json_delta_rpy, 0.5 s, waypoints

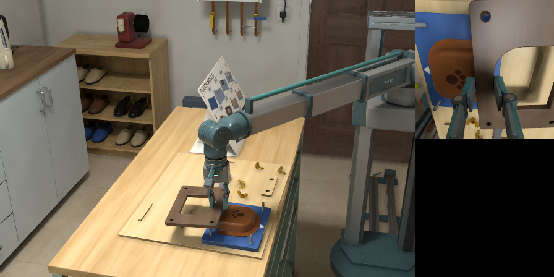R 777 -556 95, -1 4 -100, 5 -100 -4, 28. Base. Camera 2163 -218 996, -87 -23 -43, -25 97 -2

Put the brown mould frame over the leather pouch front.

{"arm": {"position": {"x": -10.9, "y": 113.6, "z": -4.6}, "rotation": {"roll": 0.3, "pitch": -0.3, "yaw": -4.3}, "grip": 0.00}, "base": {"forward": -0.2, "left": 0.1, "turn_left": 0.0}}
